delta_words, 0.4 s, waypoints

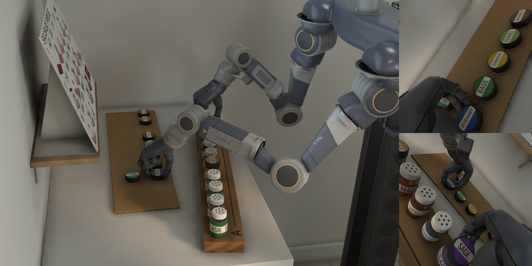R 45 813 1604, -1 100 0, -88 0 -48, 38, tips 13 17 124, 23 72 125, 5 67 121, -10 43 56, -22 42 51. L -102 889 1420, 0 100 0, 93 0 -37, 34, tips 15 -21 124, 24 -71 125, 5 -70 125, -10 -43 56, -22 -42 51. Base. Camera 1772, 1 47 88, 100 -3 0

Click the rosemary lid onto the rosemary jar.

R up 8 near 1 ccw 1 open 16t502495500i500508500m501514504r500498506l500499503 L right 1 close 15t504460484i497522493m500520492r500500501l500500500 B500500500
